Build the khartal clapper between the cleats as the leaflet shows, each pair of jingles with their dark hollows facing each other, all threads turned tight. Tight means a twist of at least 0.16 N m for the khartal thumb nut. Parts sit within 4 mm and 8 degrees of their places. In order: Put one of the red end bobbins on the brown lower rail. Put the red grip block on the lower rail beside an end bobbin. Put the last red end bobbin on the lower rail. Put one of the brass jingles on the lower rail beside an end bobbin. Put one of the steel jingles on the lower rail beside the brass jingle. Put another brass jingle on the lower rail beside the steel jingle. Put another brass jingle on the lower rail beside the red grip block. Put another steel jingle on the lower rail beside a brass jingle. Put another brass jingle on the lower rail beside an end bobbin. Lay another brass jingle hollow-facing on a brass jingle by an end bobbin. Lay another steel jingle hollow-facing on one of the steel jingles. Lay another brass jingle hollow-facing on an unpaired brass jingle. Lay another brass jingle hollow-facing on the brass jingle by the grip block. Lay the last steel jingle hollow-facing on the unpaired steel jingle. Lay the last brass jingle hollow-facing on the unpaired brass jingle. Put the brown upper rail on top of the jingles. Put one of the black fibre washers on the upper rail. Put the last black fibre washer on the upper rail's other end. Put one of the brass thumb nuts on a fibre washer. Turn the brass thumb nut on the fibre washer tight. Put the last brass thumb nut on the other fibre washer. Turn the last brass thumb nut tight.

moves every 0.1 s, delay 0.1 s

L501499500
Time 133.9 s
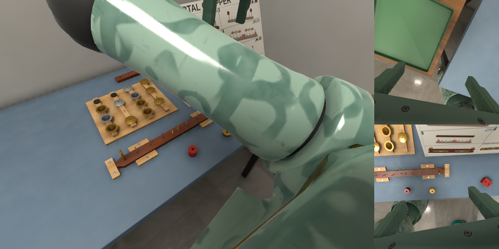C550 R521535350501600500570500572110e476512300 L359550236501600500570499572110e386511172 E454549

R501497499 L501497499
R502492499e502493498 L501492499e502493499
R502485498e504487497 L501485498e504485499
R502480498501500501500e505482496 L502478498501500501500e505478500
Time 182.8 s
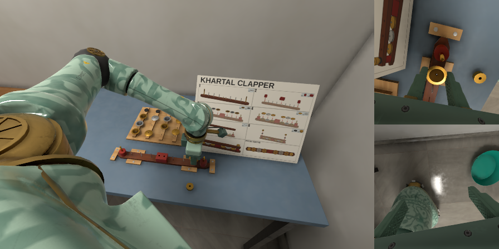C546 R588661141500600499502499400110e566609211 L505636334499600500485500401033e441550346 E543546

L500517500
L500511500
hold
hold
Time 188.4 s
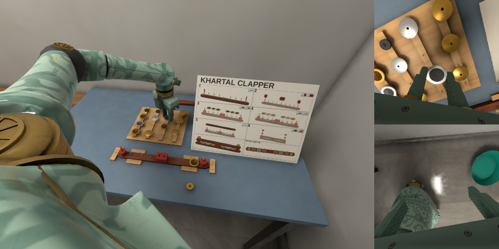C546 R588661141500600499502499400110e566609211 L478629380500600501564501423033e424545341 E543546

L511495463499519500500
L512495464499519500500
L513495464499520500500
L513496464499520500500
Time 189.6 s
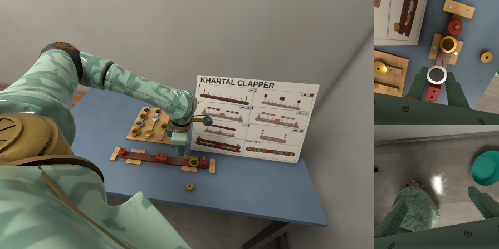C546 R588661141500600499502499400110e566609212 L494629337499600500488500401033e429547343 E543546

L501504497
L500500499500500499500
hold
hold
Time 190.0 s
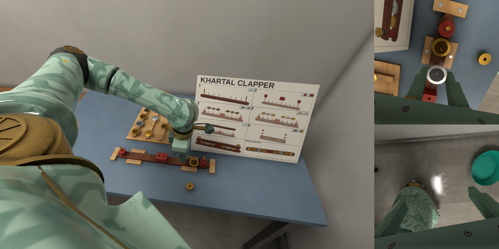C546 R588661141500600499502499400110e566609211 L495632335500600500485500401033e429547343 E543546

L499500501
L499501501
L499504500
L499507500e504500501
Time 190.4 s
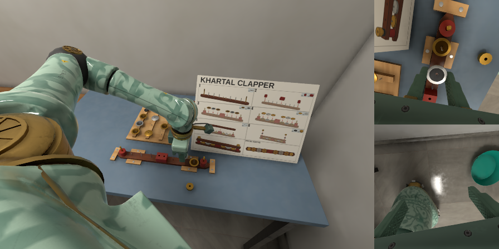C546 R588661141500600499502499400110e566609211 L495632336500600500485500401033e429548343 E543546

L500510500
L500512500
L500516500
L500516500
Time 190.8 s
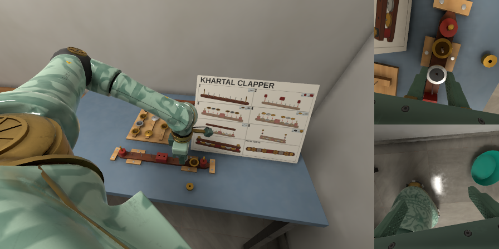C546 R588661141500600499502499400110e566609211 L494637336500600500485500401033e431549343 E543546

L500510500
hold
L500500500
hold
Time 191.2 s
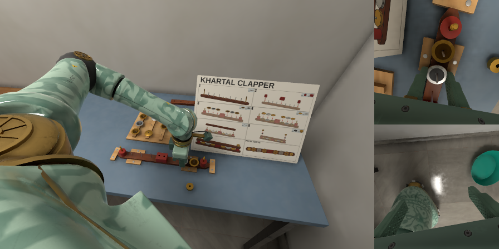C546 R588661141500600499502499400110e566609211 L494641336500600500485500401033e432551343 E543546

L500500500500500500515
hold
hold
hold
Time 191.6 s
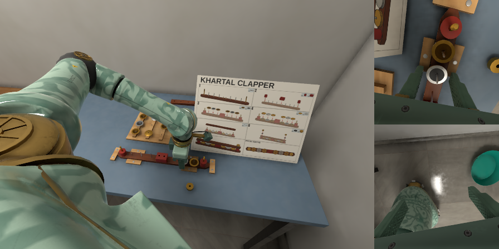C546 R588661141500600499502499400110e566609211 L494641336500600500485500401048e432551343 E543546

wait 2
L500486499
L499472500
L498465502500499500500
L497466505500496501500
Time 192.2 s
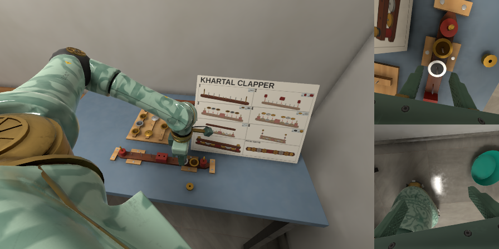C546 R588661141500600499502499400110e566609211 L494632336501600500486500401048e429547343 E543546

L493478514500490501500
L489492523500485500500
L486501527499482500500
L486503527500482500500
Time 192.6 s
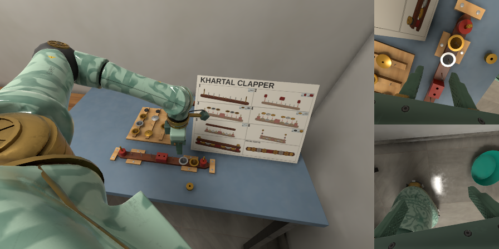C546 R588661141500600499502499400110e566609211 L490626345500600500506500400048e423544341 E543546

L487503526500482500500
L487502526500482500500
L487503527500482500500
L487504526501481500500
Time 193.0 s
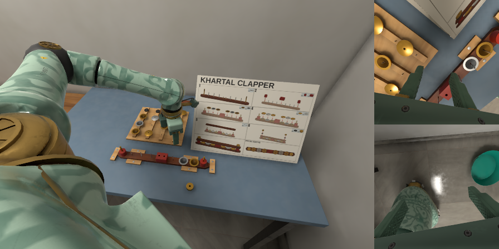C546 R588661141500600499502499400110e566609211 L485628356500600499533499406048e421544340 E543546

L487505526501482500500
L487505526500482500500
L487505526500482500500e502498501
L487506525501482500500
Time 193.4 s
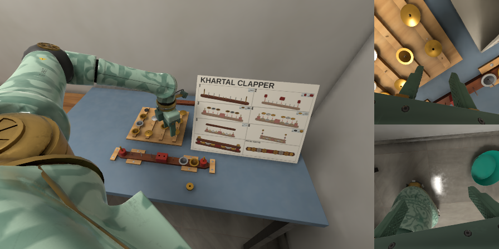C546 R588661141500600499502499400110e566609211 L479630368500600499558500418048e421544340 E543546

L487507525501482500500
L487507525500482500500
L489506522500485500500
L492505516501489500500
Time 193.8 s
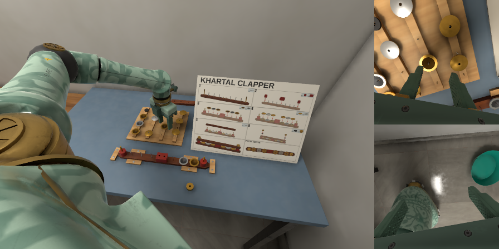C546 R588661141500600499502499400110e566609211 L474634378500600499577500436048e423545340 E543546

L495503509501493500500
hold
hold
hold
L501505499
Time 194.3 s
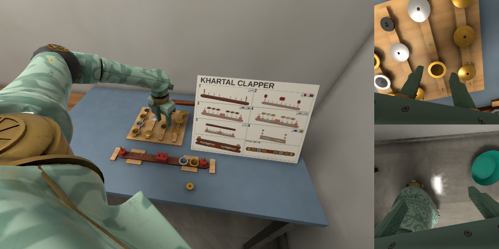C546 R588661141500600499502499400110e566609211 L473635381500600500581500441048e423546341 E543546

L501511499
L500513499
L500511499
L500507499
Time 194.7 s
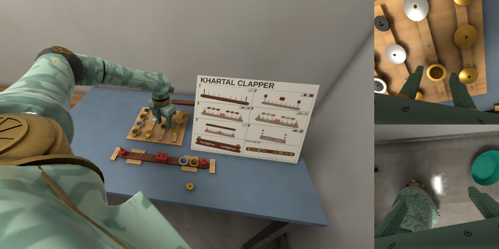C546 R588661141500600499502499400110e566609211 L473639381500600500581500441048e425547341 E543546

hold
hold
hold
L500499500500500500460
L500499500500500500460
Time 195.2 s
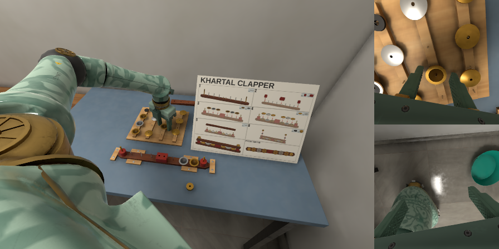C546 R588661141500600499502499400110e566609211 L473640380500600500581500441048e425548341 E543546

L500500500500500500460
L499500500500500500490
L499500500500500500490
L500500500500500500490
hold
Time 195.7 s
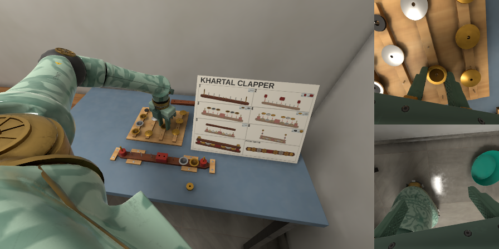C546 R588661141500600499502499400110e566609211 L473640381500600500581500441033e425548341 E543546

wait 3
L500486498500501500500
L501473496500503500500
L503474487500509500500
L506483478500515500500
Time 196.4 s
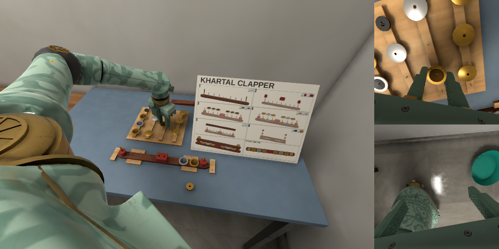C546 R588661141500600499502499400110e566609211 L473633379500600501578501438033e421545340 E543546

L507490474500518500500
L507493474499519500500
L507494474499519500500
L508494474500519500500
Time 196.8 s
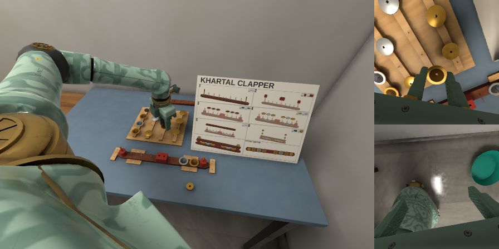C546 R588661141500600499502499400110e566609211 L476629368500600501559500419033e417544338 E543546

L507494473500519500500
L507495474499519501500
L507497474499519501500
L507498473500519500500
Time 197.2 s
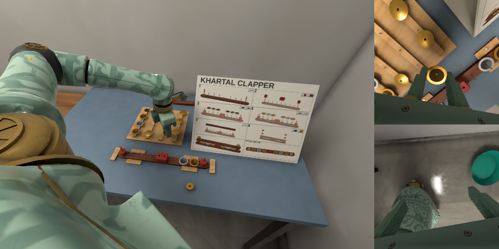C546 R588661141500600499502499400110e566609211 L479626357500600500533500406033e416544337 E543546

L507498473500519500500e501496501
L507499473500519500500e503497502
L508500473499519500500
L507503473499518500500
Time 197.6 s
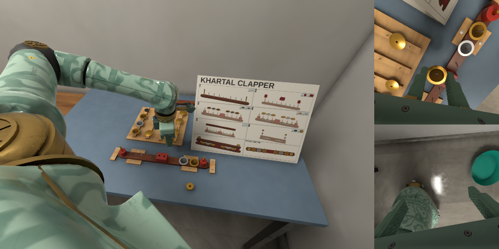C546 R588661141500600499502499400110e566609211 L482626345500600501504501400033e416543338 E543546

L506512479500514500500
L503520486500509500500
L502514493500505500500
L501504498
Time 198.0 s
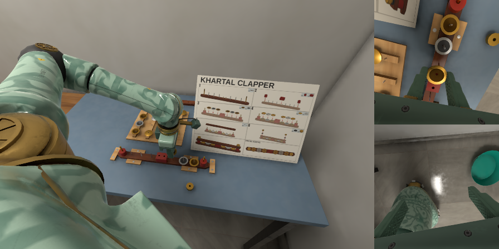C546 R588661141500600499502499400110e566609211 L484631337500600500486500401033e419545339 E543546

L500500499
hold
hold
L500501500
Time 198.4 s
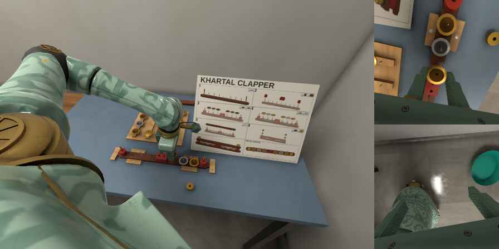C546 R588661141500600499502499400110e566609211 L485632337500600500485500401033e420545339 E543546

L500502500
L500504500
L500507500
L500510500
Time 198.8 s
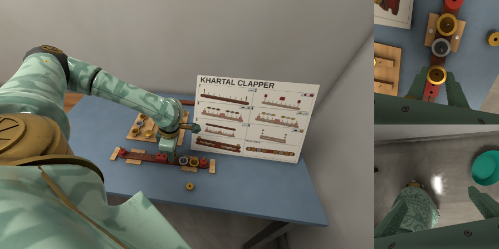C546 R588661141500600499502499400110e566609211 L485633337500600500485500401033e420546339 E543546

L499512500
L499515500
L500516500
L500510500
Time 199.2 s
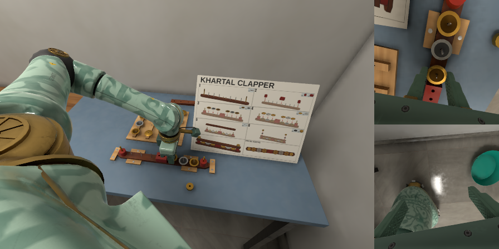C546 R588661141500600499502499400110e566609211 L484640337500600500485500401033e423548340 E543546

L500503500500500500500
hold
hold
L500500500500500500515
hold
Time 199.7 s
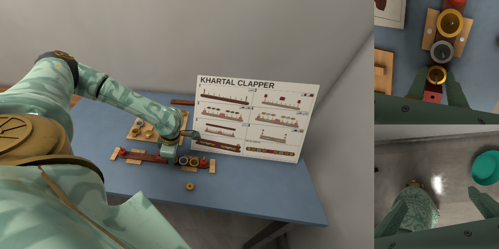C546 R588661141500600499502499400110e566609211 L485641337500600500485500401033e423549340 E543546

hold
hold
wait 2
L500486500
L499472500
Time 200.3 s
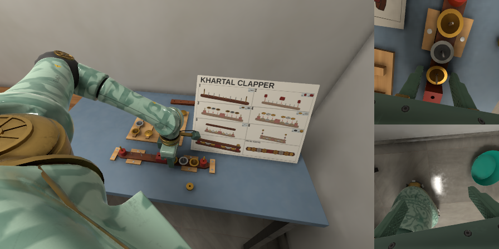C546 R588661141500600499502499400110e566609211 L484641337500600500485500401048e422548340 E543546

L497464501500498500500
L494465504500496500500
L486477511500491500500
L478491518499485500500
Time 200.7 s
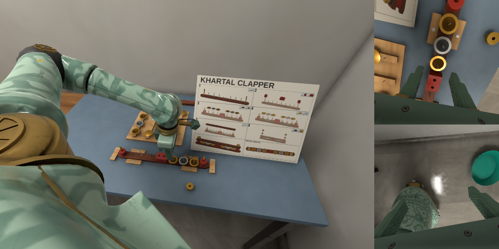C546 R588661141500600499502499400110e566609211 L483626338501600501489501401048e414543337 E543546

L474498522499481501500
L473500522500481501500
L474500521500482500500
L474500521500482500500
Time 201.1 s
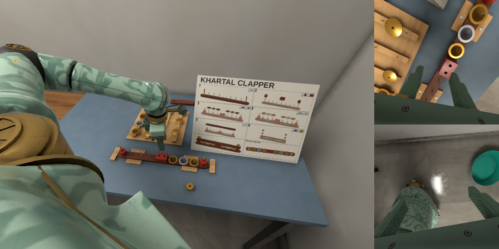C546 R588661141500600499502499400110e566609211 L472625348500600500516500401048e406542331 E543546

L474501522500481500500
L474502522501481500500
L474503521501482500500
L474504520500482500500
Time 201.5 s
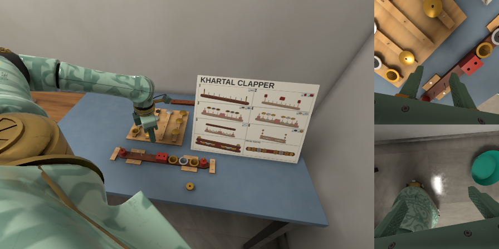C546 R588661141500600499502499400110e566609211 L461626357500600500543500410048e401542327 E543546

L474505521500482500500
L474505521500482500500
L474505520500481500500
L474507519501482500500
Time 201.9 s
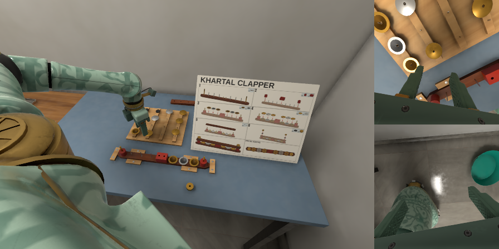C546 R588661141500600499502499400110e566609211 L449628366500600499566499425048e399541325 E543546

L478512516501485500500
L484515512500489501500
L491511507500494501500
hold
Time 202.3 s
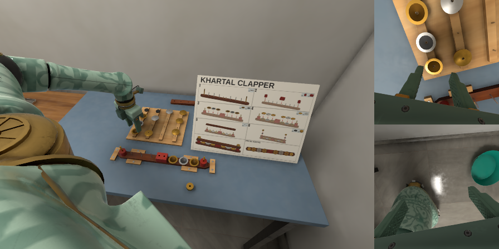C546 R588661141500600499502499400110e566609211 L441634373500600499580500440048e401542326 E543546

hold
hold
hold
hold
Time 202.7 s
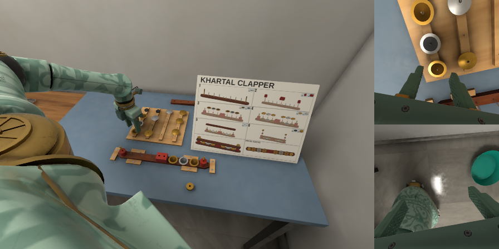C546 R588661141500600499502499400110e566609211 L441634373500600500581500441048e401542326 E543546

L501505500
L501511500
L501513500
L501511500
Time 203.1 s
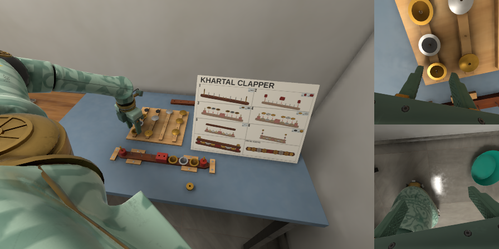C546 R588661141500600499502499400110e566609211 L441638373499600500581500441048e402543328 E543546

L500506500
hold
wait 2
L500500500
L500500500500500499460
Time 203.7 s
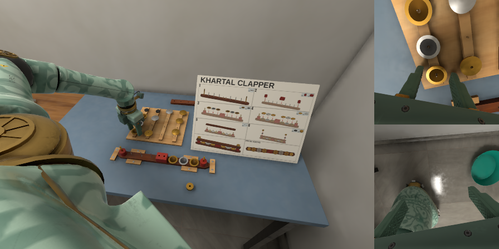C546 R588661141500600499502499400110e566609211 L441640373499600500581500441048e403543328 E543546

L500500500500500499460
L500499500500500500460
L500499499500500500490
L500500500500500500490
L500500500500500500490
